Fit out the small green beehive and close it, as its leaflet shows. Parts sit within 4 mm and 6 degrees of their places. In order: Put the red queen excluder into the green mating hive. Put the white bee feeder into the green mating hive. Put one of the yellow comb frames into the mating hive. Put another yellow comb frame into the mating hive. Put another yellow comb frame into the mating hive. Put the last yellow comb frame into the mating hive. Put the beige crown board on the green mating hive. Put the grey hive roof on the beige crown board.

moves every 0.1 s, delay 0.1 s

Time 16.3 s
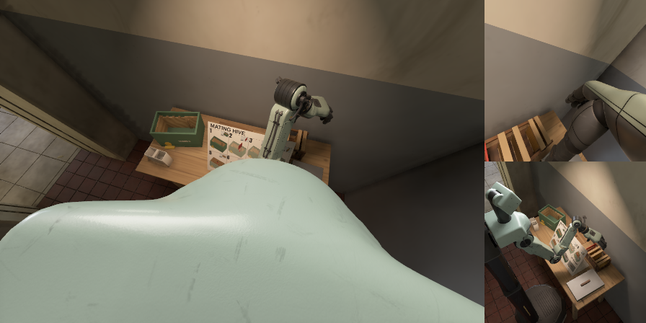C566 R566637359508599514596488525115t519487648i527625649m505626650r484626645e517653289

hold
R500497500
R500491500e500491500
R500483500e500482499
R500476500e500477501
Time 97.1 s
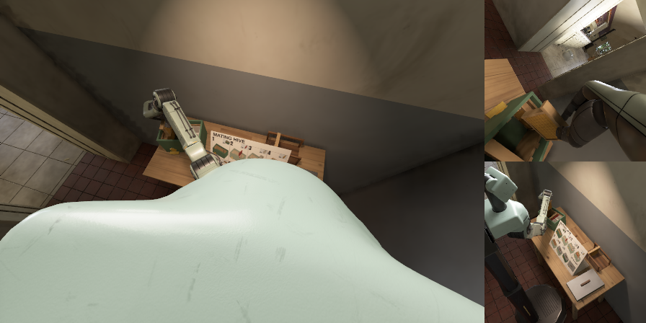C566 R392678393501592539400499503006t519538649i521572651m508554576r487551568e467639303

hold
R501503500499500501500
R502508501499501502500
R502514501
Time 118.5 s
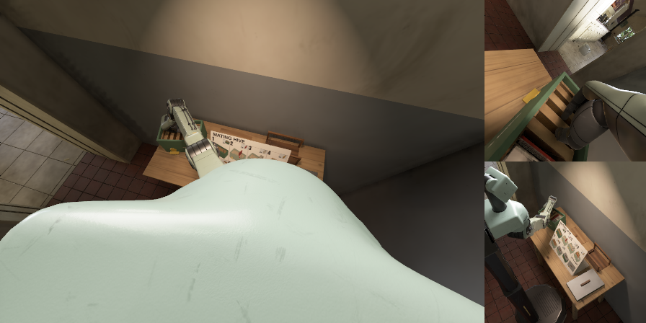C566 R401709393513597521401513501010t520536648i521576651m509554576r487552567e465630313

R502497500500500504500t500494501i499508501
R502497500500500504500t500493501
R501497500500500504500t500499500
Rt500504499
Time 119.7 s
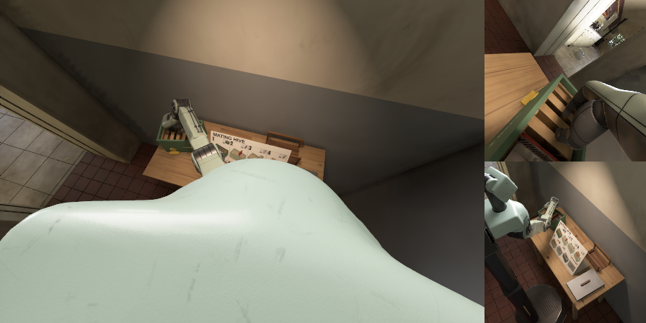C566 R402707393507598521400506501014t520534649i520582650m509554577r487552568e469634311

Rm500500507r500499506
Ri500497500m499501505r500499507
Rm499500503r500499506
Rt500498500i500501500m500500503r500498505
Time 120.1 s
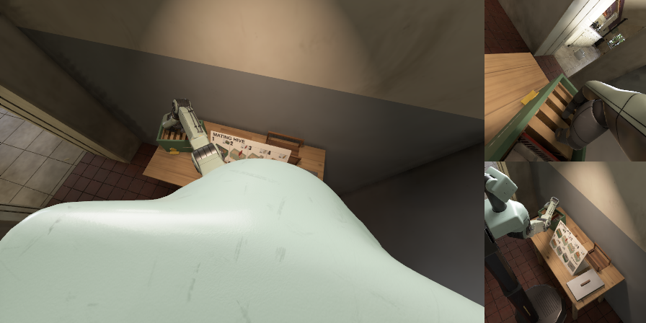C566 R402707393507598521400506501013t520534649i521578650m508554584r487550577e469634311

Rr500499503
R499500500m500500503
R498500500
R498500500m500500502
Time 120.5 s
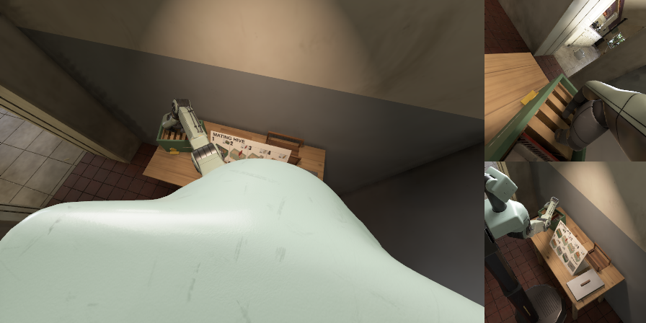C566 R402707393507598521400506501015t520532649i521580650m508553587r487549579e469633311

R498500500m500500502
R498500500m500499502
R498500500
hold
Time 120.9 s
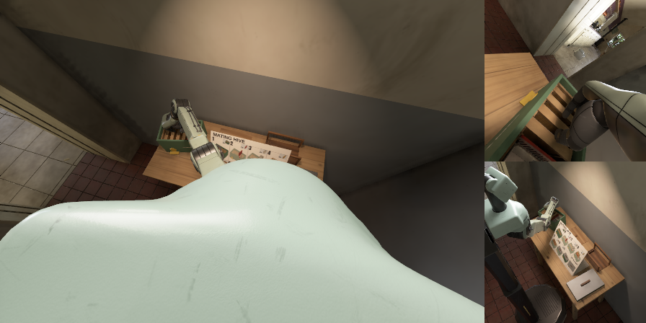C566 R401707393507598521400506501014t520532649i521580650m508552590r487549579e468633311

R501498500
R502496500
R502496500
hold
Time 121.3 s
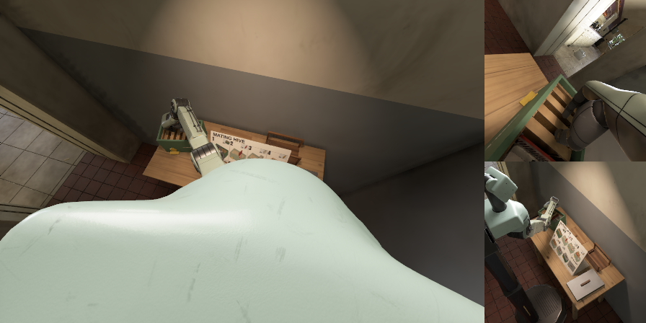C566 R402706393506598521400506501014t520532649i521580650m508552590r487549579e469633311

hold
R500499500t500499500i500501500
R500493500
R501486500500501500500
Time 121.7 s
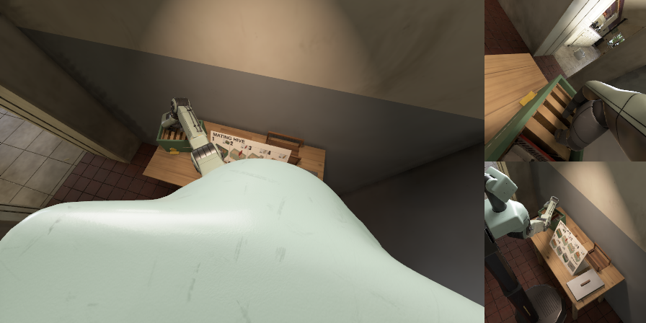C566 R402704393507598521400506501015t519532649i521581650m508552590r487549579e469634311

R501479500500505501500
R502475500500510502500
R506474500500516503500
R511475501499522505500
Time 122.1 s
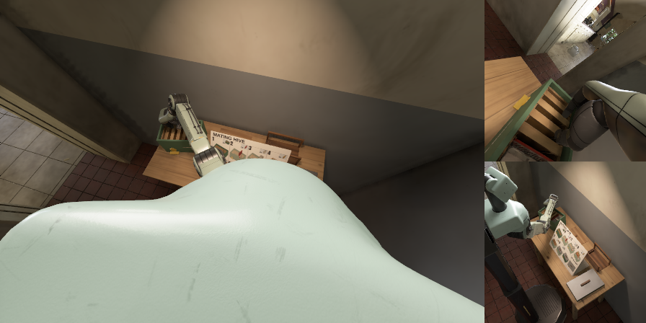C566 R403694393507598520401503516016t519531649i521581650m508552590r487549579e471638306

R516476502500526506500
R520478502501527505500
R522479502501528505500i499500500
R524480502502528505500
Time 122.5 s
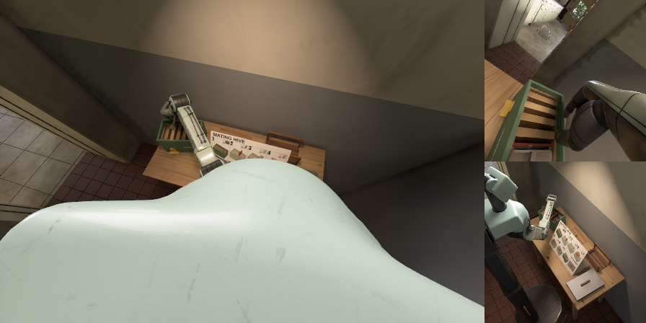C566 R411684394505598518416495554016t519531649i521581650m508552590r487549579e476646297

R526482502503527505500
R527484502503527504500
R529485502504527504500
R530486502504527504500
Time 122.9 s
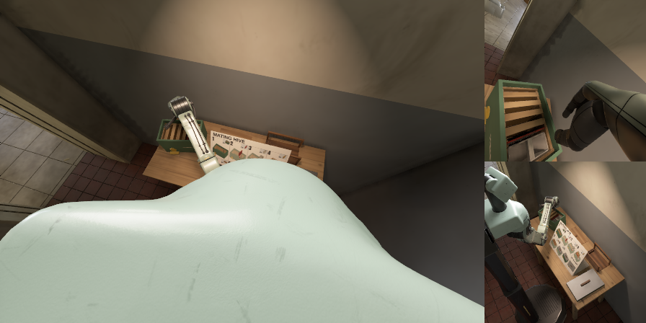C566 R423676395505598521446486583016t519531648i520581650m508552590r487549579e480651289

R531487502504528503500
R531487502505528502500
R532488502506527501500
R532489502506527501500
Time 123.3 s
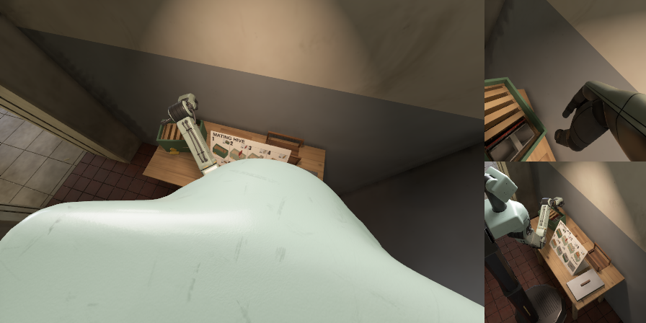C566 R437670396509596525484477596016t519531648i520581650m508552590r487549579e481654284

R533490502505528501500
R533491502505528500500
R532491502506527499500
R530492501506526498500
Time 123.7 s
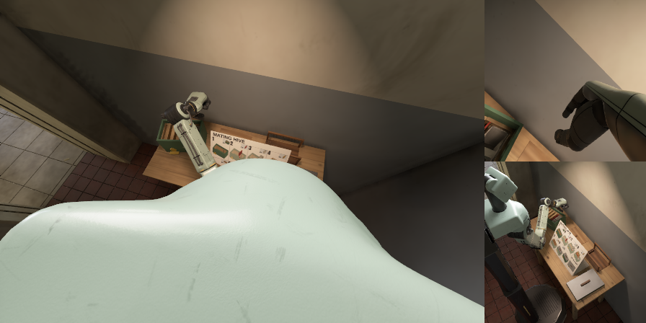C566 R452666397518595527525469592016t519531648i520581650m508552590r487549579e480654284

R526493501504523498500
R521495501503519498500
R516496501503515498500
R511497500502510498500
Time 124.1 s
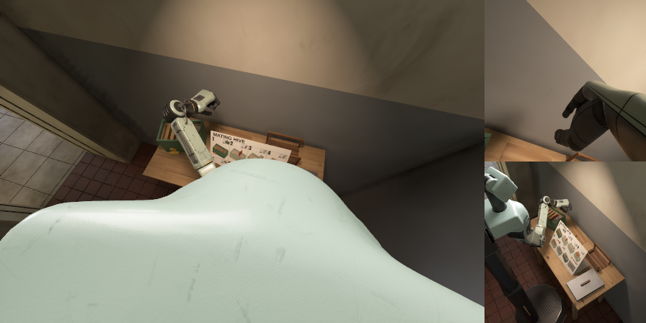C566 R462663397527593526550463579016t519531648i520581650m508552590r487549579e478652287

R505498500501505499500
hold
R500500500
hold
hold
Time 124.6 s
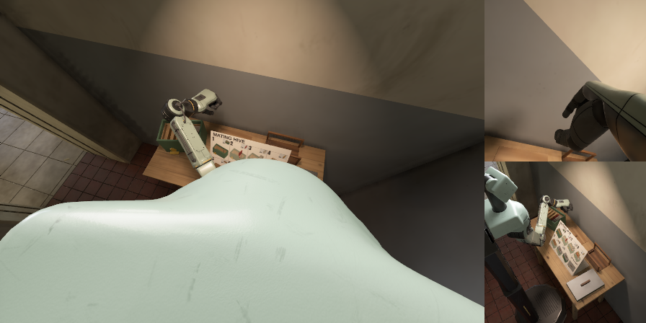C566 R463663397529592526553462576016t519531648i520581650m508552590r487549579e477651288

R501500500
R502500500 B500500501
B500500502
R501500501500501500500 B500500503
R502500501 B499500503
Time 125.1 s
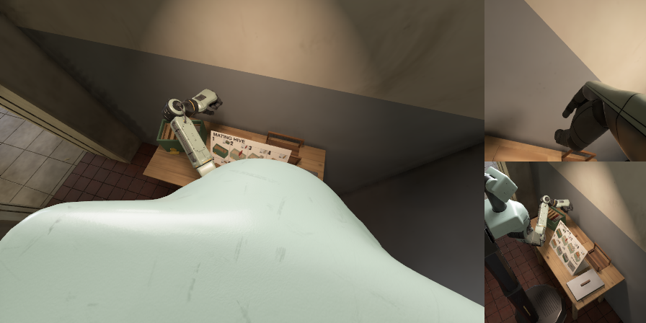C566 R464663397529592526553462576016t519531648i520581650m508552590r487549579e477651288

R503500501 B499500504
R503500501 B499500505
R504500501500501500500 B500500506
R506500502 B499500506
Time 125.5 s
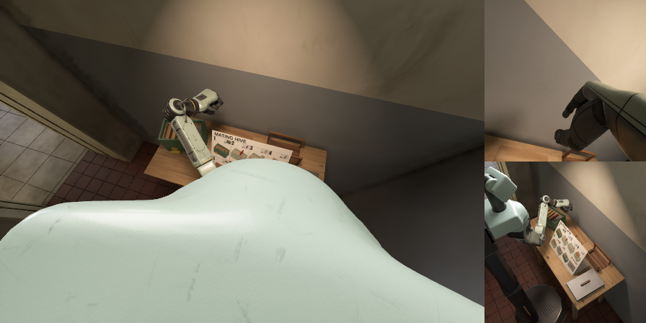C566 R465663397529592525554462575016t519531648i520581650m508552590r487549579e478651288

R507500503500501500500 B499500506
R508500502500501500500 B499500507
R508499502500501500500 B499500508
R508500502500502500500 B499500509
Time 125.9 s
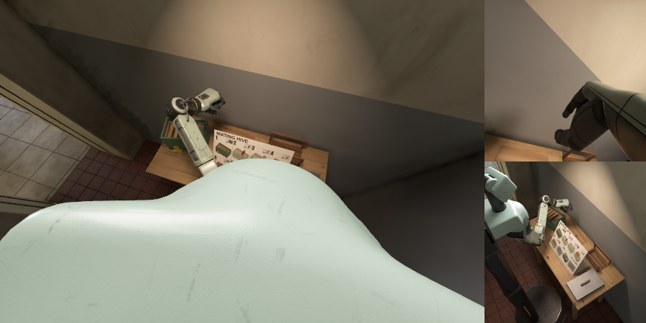C566 R468663398530592525555462575016t519531648i520581650m508552590r487549579e479651289

R509500503 B499500509
R510500503500502500500 B499500510
R512500503500502500500 B498500510
R512500503500502500500 B498500511
